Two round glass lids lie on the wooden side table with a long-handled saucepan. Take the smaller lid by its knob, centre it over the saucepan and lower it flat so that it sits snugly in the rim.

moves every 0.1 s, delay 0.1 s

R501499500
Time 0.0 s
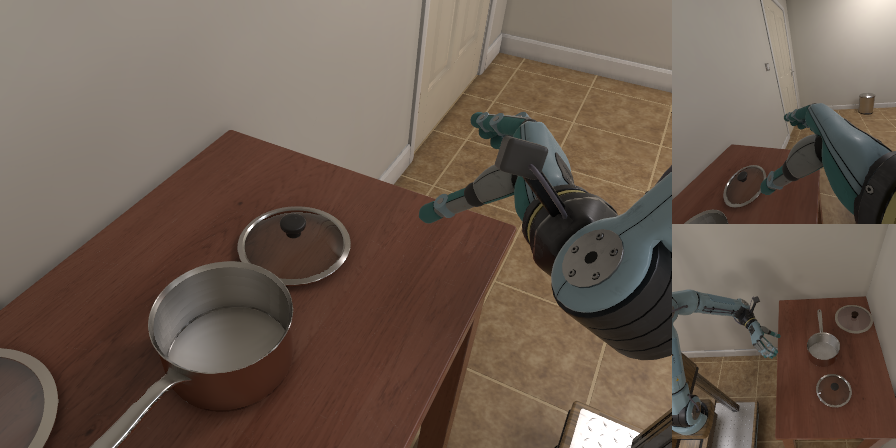C542 R530585368443555562552466578096t515488623i521606624m504606625r487607622l472604602e613507339

Rm500498500
Ri498500500m500481499r500489501l500498501
Ri496500500m500456485r500458494l502476507
Ri495500500m502444462r502436467l506446496
Rm502458456r503448447l507438468
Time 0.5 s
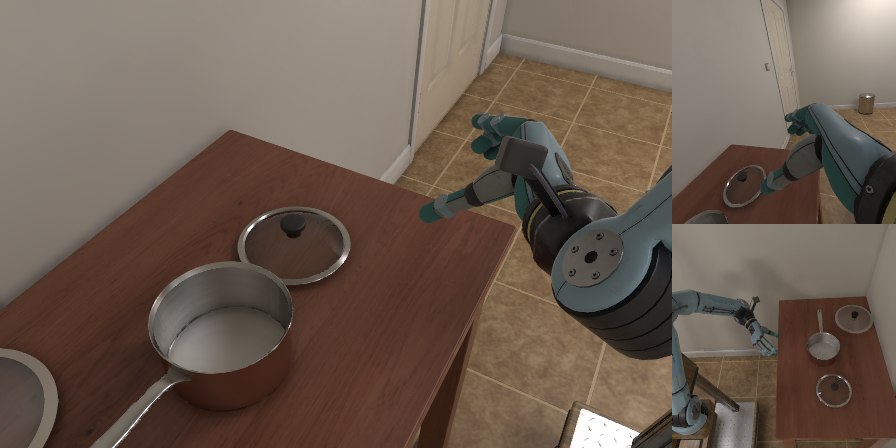C542 R530585368443555562552466578086t515488623i518605624m504574618r487579621l473590608e613507339

Ri498500500m502481468r502475456l504461454
Rl502488462
Rm500499493
Ri499500500m500500495r500501495l501501494
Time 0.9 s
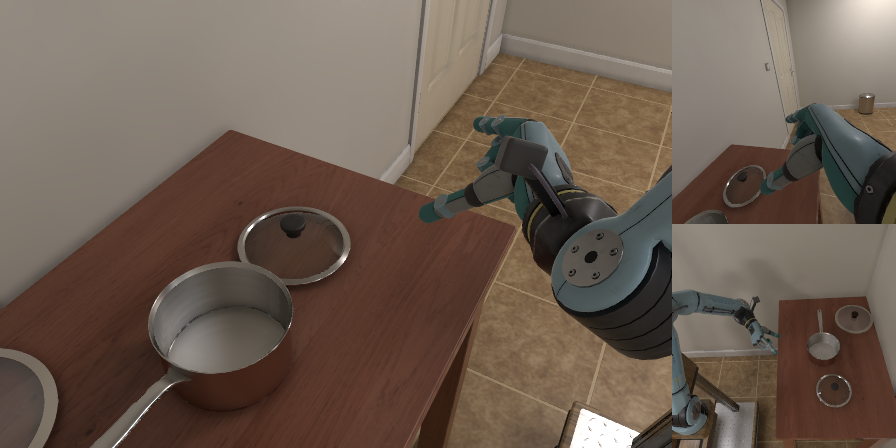C542 R530585368443555562552466578071t515488623i516605624m506543579r490539571l478539563e613507339

R498503506499498501500t500503501i499496501
R493510515497494501500t500507501i500493501l500500499
R487519527494489502500t500510501i500490501
R481526537492484503500t500511500i500490500
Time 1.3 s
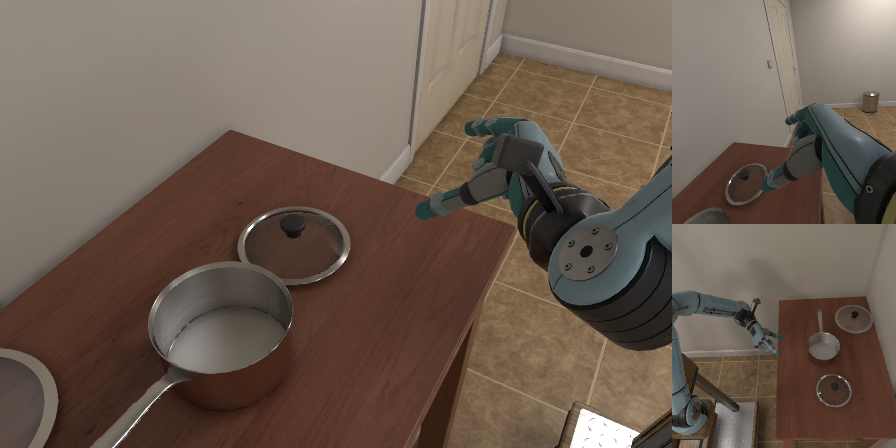C542 R528587371441555558549468581063t515493624i515599625m506544574r490540567l479539560e613506340

R477532543491482503500t500511500i500490500
R475535546490480503500t500511500i500494500
R474536547490480503500t500506500i500494500
R475536548489479503500t500502500i500497500
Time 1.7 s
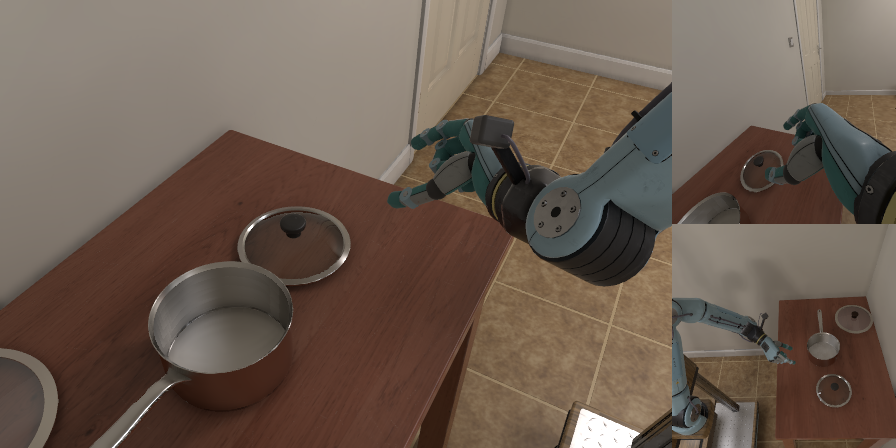C542 R519598385428558539532478592045t515506624i515589625m506544574r490540567l479539560e611505345

R475536547489479503500t500512500i501486500m500500499r500500498l500500499
R475537546489480503500t500502500i500498500m501500500r500500499l501500500
R475538544490480503500t500509500i500491500m500500499l500500499
R475539543490481503500t500496500i500505500m500500501r500500501l500500501
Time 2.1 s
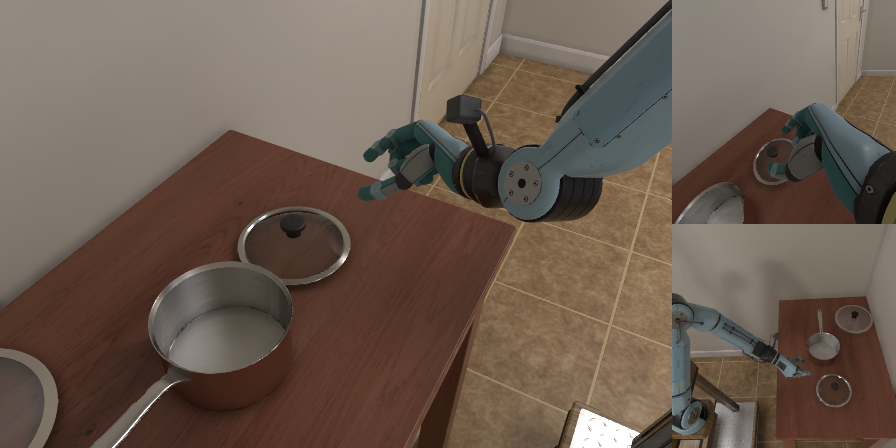C542 R509611400420558513510491599034t515513624i515580625m506544574r490540565l479539559e602507351

R475540542491484502500i500504500
R475543540494489501500
R474543535
R475542529
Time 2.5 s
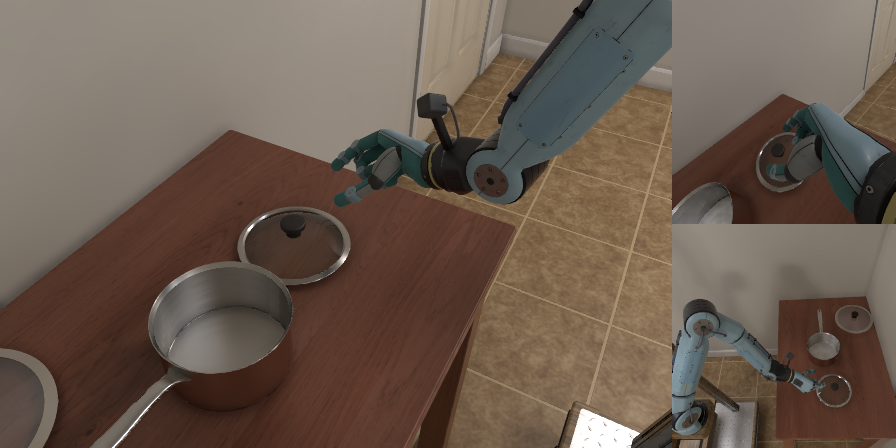C542 R500625413418557494493500600039t515510624i515584625m506544575r490540566l478539560e586514362

R478537521e458535510
R483530513
R489520506
R495510502
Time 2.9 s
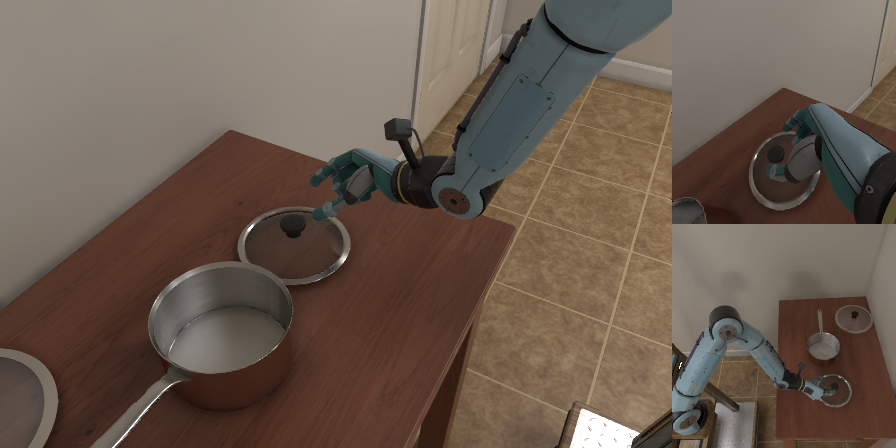C542 R493638420418556493492500600039t515510624i515584625m506544575r490540566l478539560e571526367

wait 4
R501499500
hold
R501498500
hold
hold
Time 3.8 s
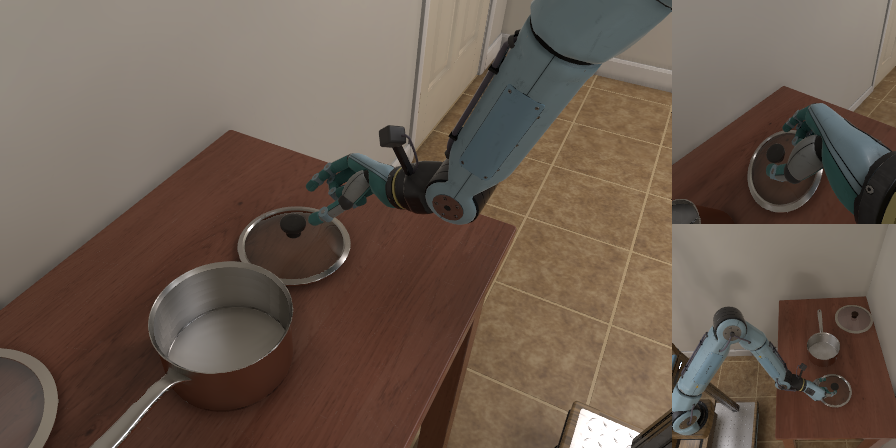C542 R492640421418556493492500600039t515510624i515584625m506544575r490540566l478539560e568528367

hold
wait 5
R494509501t500502500i500499500
R488518502500501500500t500505500i500495500
R483526503t500505500
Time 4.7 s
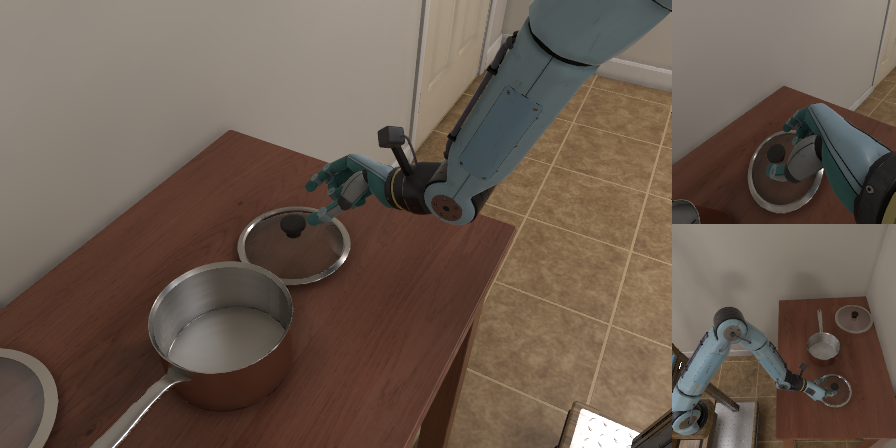C542 R491641421418556493492500600038t515510624i515584625m506544575r490540566l478539560e568529367

R482526502t500504500i500495500
R486522501t500503500i500495500
R491516500t500503500i500495500
R496508499t500503500i500495500
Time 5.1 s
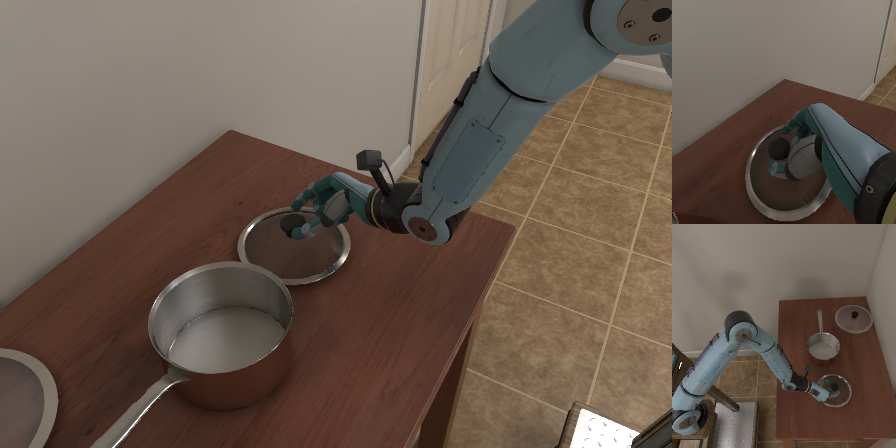C542 R485650422418556494493500600030t515515624i515577625m506544575r490540566l478539560e560537367

Rt500504500i500495500
Rt500504500i500495500
Rt500504500i500495500
Rt500504500i500501500
Rt500504499i500496499m500500499r500500499l501500499
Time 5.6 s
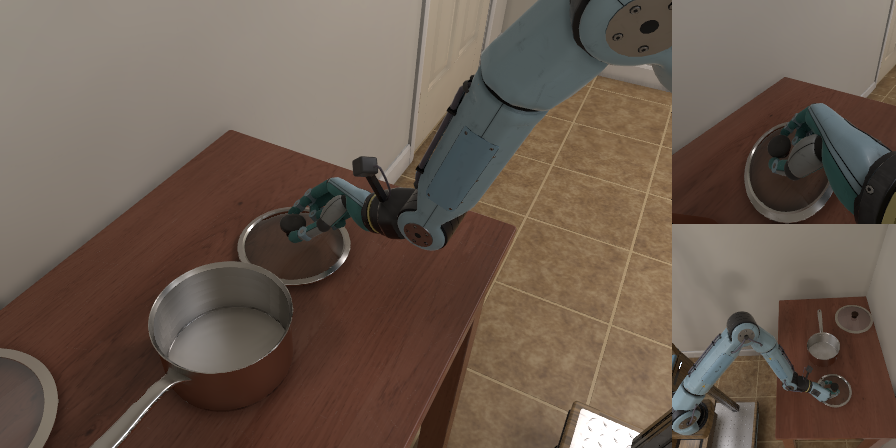C542 R484652422418556494493500600023t515519625i515572626m506544575r490540566l478539560e559540367

R501499500t501512498i501488498m500500497r500500497l501500498
Rt501518496i502480495l501500497
R501495500t502520495i503479494m500500497r500500497
R501487500t502522495i503478494m500500497r500500497l501500497
R501476499t502523494m500500497r500500497
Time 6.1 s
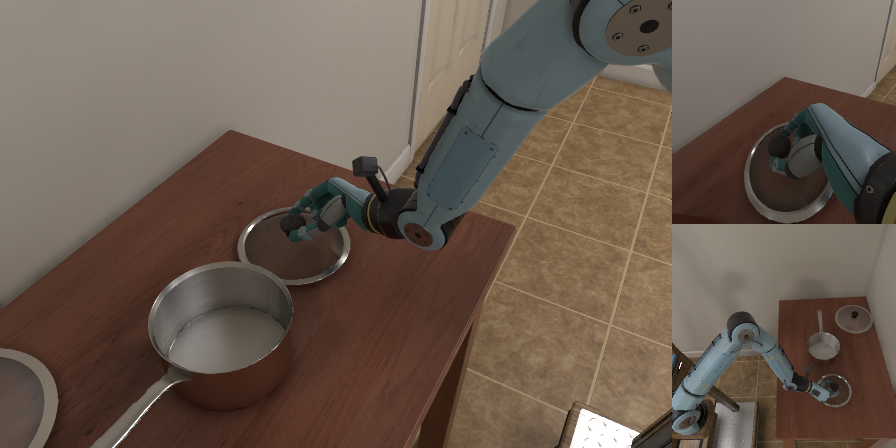C542 R484651422418557494493500600020t515521624i516570625m506544571r490540563l479539557e559540368

R500464499500499500500t503524494i503477493m500500497r500500497l500500498e520475497
R500452496500497500500m500500497r500500497l500500498e529466497
R499441493500496500500
R496436486500495500500m500500497r500501497l500501498
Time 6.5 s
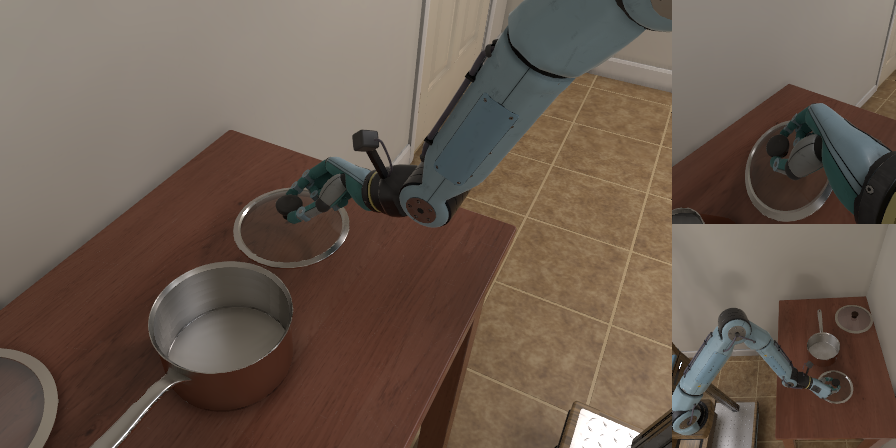C542 R484639421418557492491500600019t514522624i516570625m506544567r490540560l479539554e565532367

R492437476500494501500
R487446463500493501500t504523494m500500497l500501498
R483458452500493501500
R480471444500494500500i502478493m500501498r500501499l500501499
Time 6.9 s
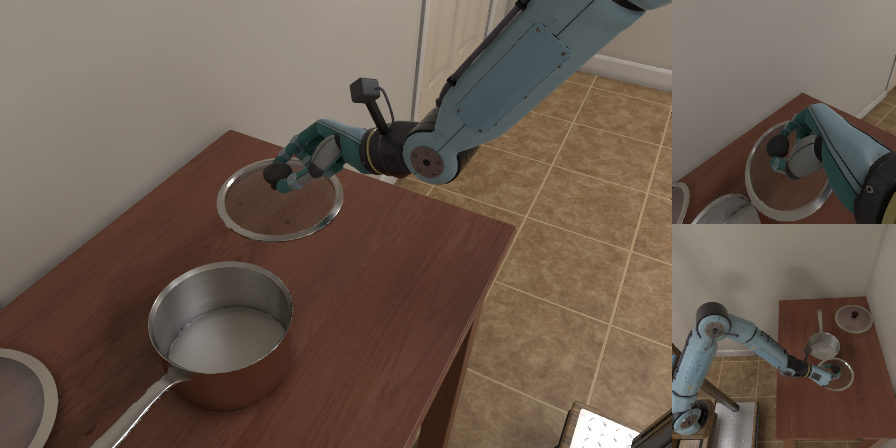C542 R481619412418556486484500599019t514522624i516570625m506544564r490540557l478540552e579519365

R479482438500494500500e510501464
R478492436500494500500
R478500435500493500500t505523494r499502499
R479505440500494501500
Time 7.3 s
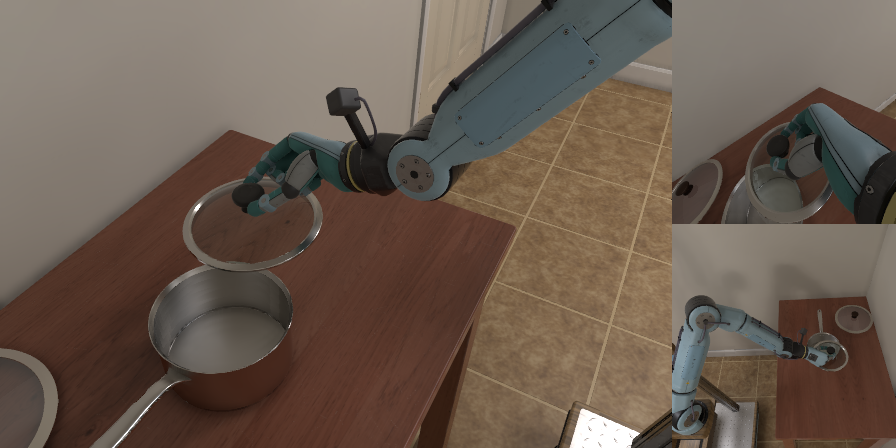C542 R473614391420557480477500597020t514522624i514569625m506545563r490541557l478541551e584517354

R481508447500495501500
R486510458500496500500
R490509469
R494506480
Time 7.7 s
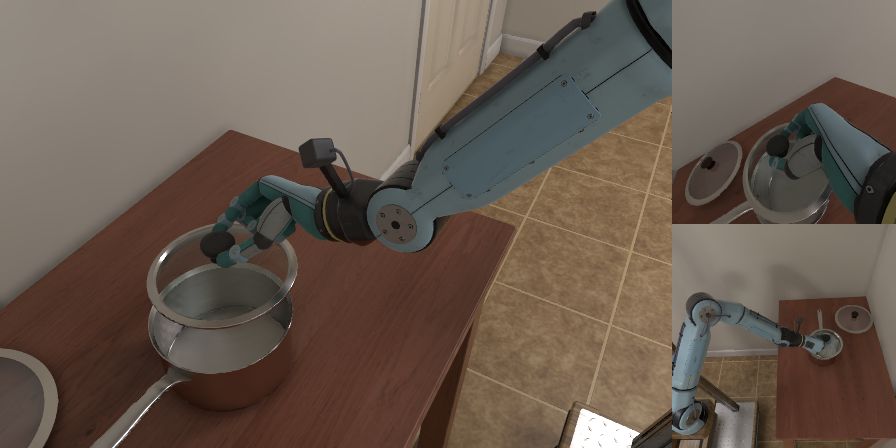C542 R467618373421556476471500596020t516522624i514569625m506545563r490543556l478541551e582522344

R498503489t502523494
R500499496
hold
hold
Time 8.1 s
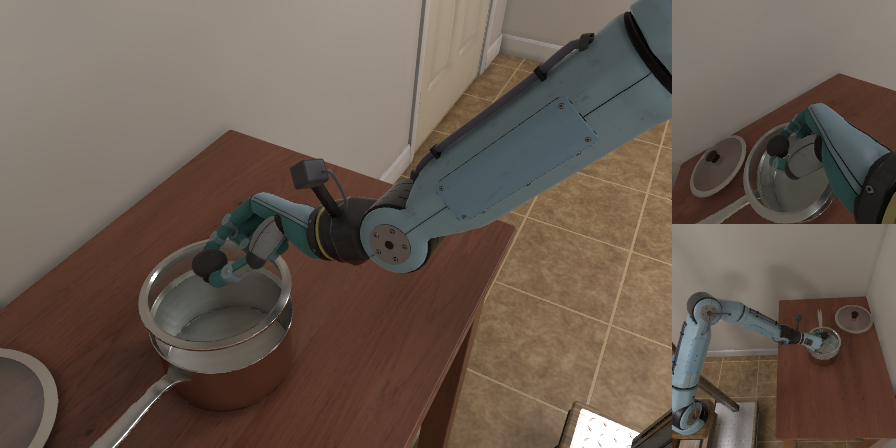C542 R465619369421557475470500595020t515522624i514569625m506545563r490543556l478541551e581525341

hold
hold
R501498500
hold
hold
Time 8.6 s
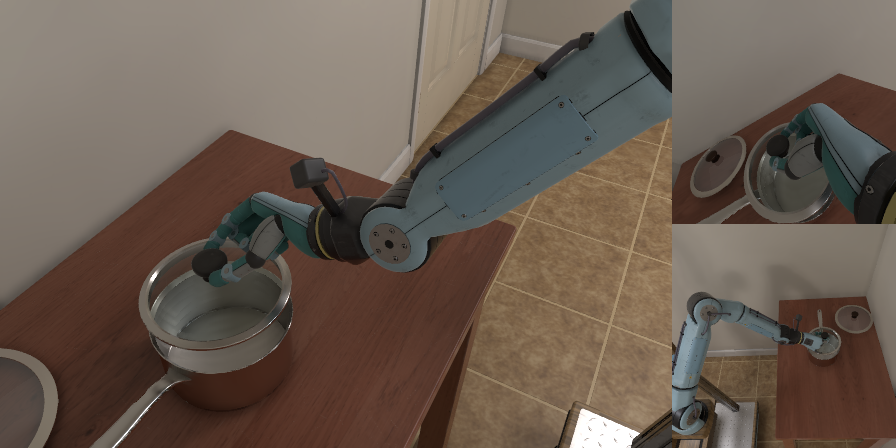C542 R465619369421557475470500595020t515522624i514569625m506545563r490543556l478541551e581524341

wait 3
R503506501501500502500
R504514501501500503500
R505521501501500504500
R503520501501500504500e487514497
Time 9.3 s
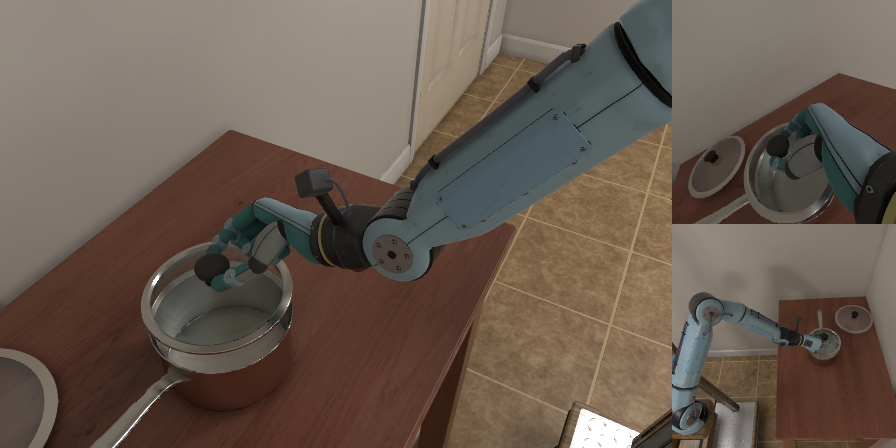C542 R466622370420555476470499596020t515522624i514569625m506545563r490543556l478541551e579526341

R502518500t502523494
R502515500
R502511500
R502508500
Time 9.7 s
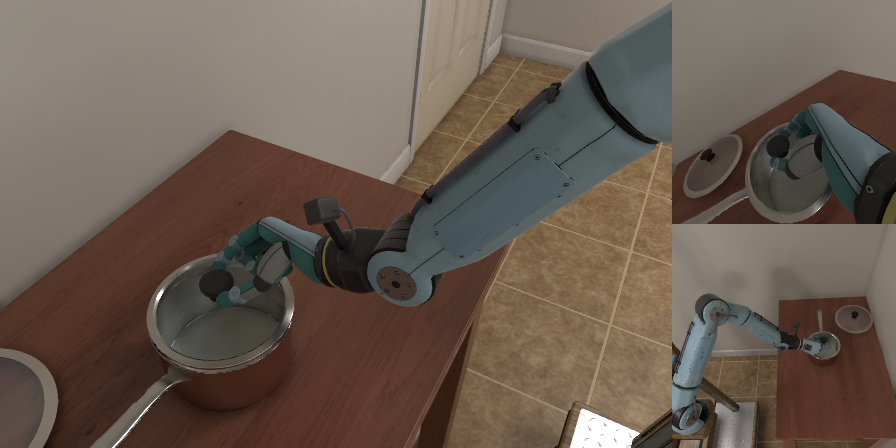C542 R466629370419553476470497595020t514522624i514570625m506545563r490543556l478541551e575530340

hold
R501501500
hold
hold
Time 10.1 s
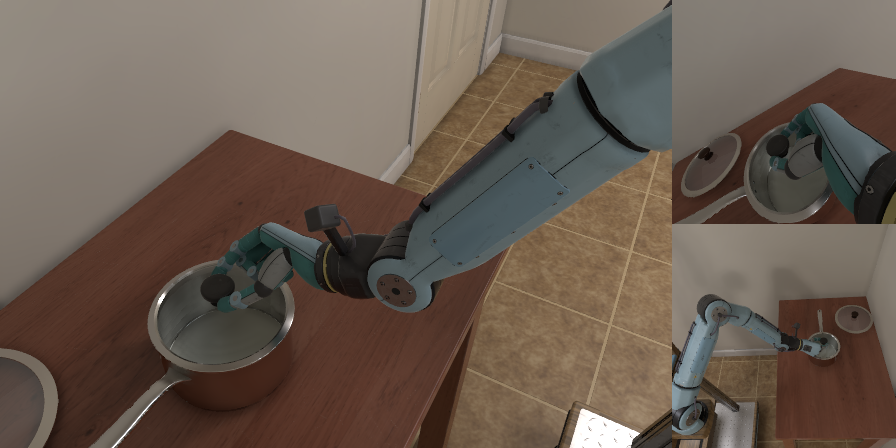C542 R466630370419553476470497595020t515522624i514569625m506545563r490543556l478541551e574531340

Rt500512498i502488498
R501498500t499500500i500500501
Rt500499500i500501500
R501497500
R501496500t500499500i500500499
R501494500i500501500
R503488501t500496500i500505500m500500501
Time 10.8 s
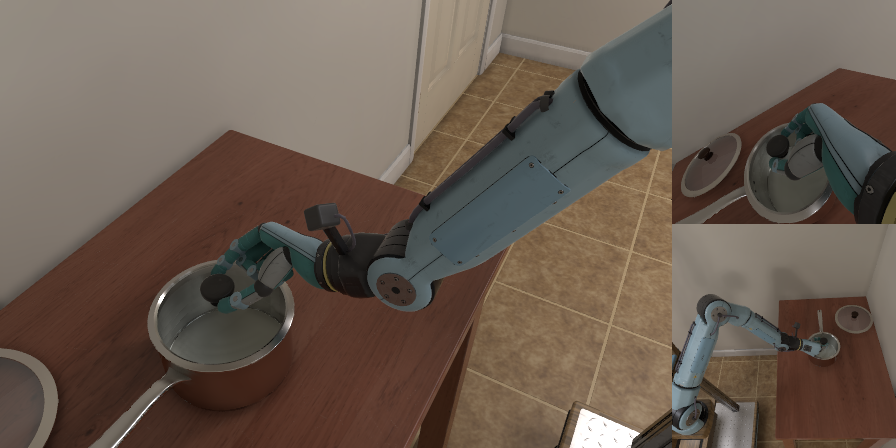C542 R466630370419553476470497595023t515520624i514572625m506545563r490543556l478541551e574531340

R507481501t501492500i501509500m500499505r500499502l500499504
R513469503t501489500i501511500m500500506r500498506l500499503
R519460505t500489500i500511500m500500506r500499504l501498506
R526453508t500490500i500510500m500500506r501497504l501499504
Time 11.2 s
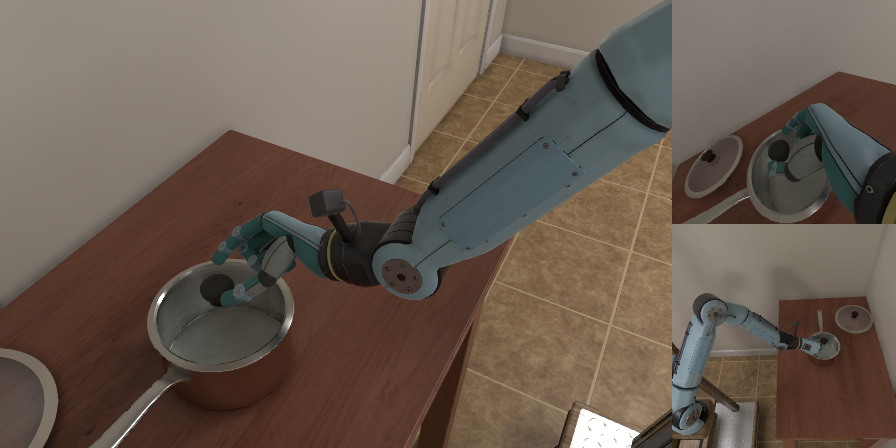C542 R468625370419553476470497595034t515512625i515580625m506544567r490542558l478540554e578527341

R530451510t500494500m500499505r501498504l500500503e542463514
R529457509l500500502e540468513
R524467508m500500502r500500502e532476511
R515481504r499501502l501499502
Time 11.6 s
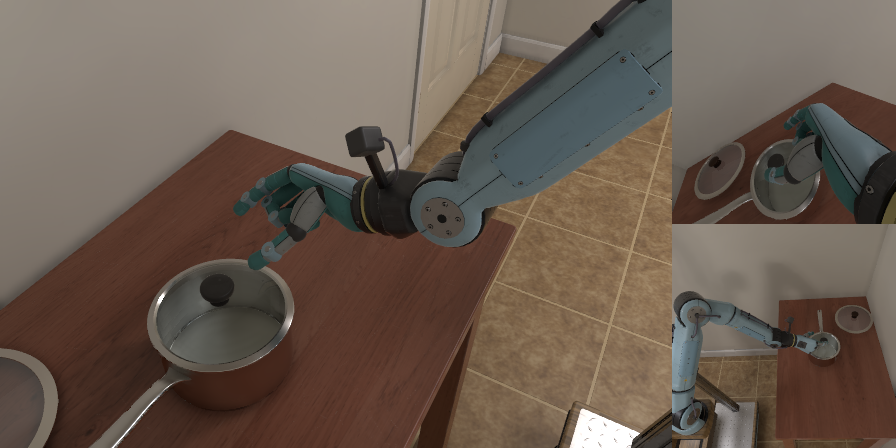C542 R477609373419553476470497595048t515503625i515590625m506543573r491539564l478540558e591515346

hold
R503497500
hold
hold
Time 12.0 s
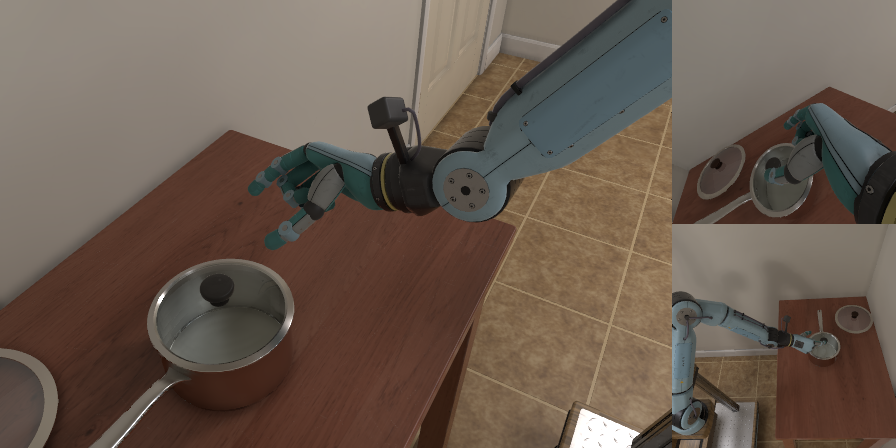C542 R481604374419553476470497595049t515503625i515590625m506544574r490540566l479539560e596511347

hold
hold
hold
hold
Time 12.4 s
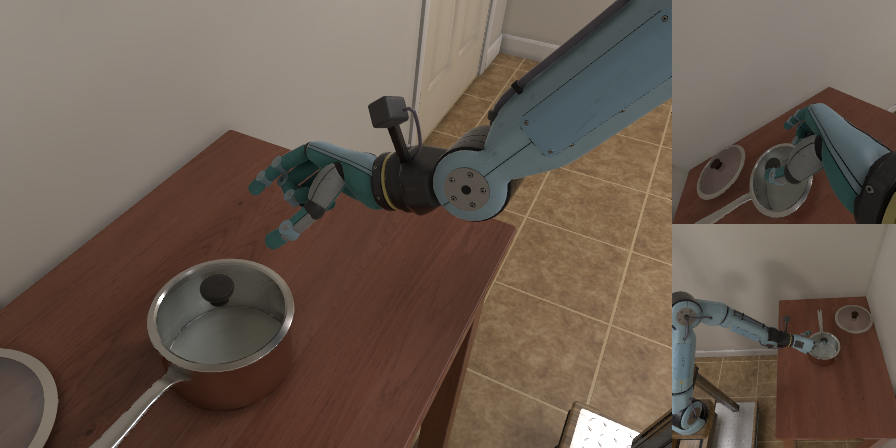C542 R481604374419553476470497595049t515503625i515590625m506544574r490540566l479539560e596511347

hold
hold
hold
hold
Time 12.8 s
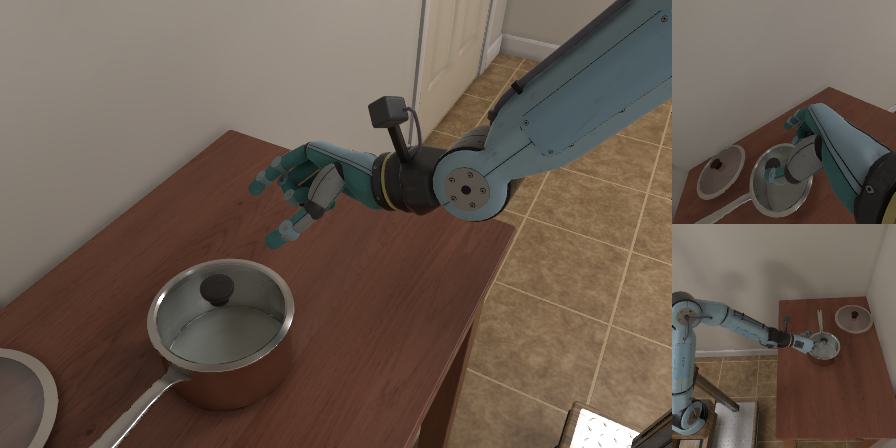C542 R481604374419553476470497595049t515503625i515590625m506544574r490540566l479539560e596511347

done
